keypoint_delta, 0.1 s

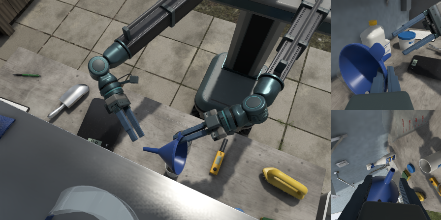R -115 735 246, 49 33 -81, 21 85 48, 50. L 10 731 230, -91 32 -26, -26 4 97, 5. Camera 1003, -4 91 41, 100 4 0

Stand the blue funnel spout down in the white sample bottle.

R500500505491473485488532505 L498502512509506478507501489
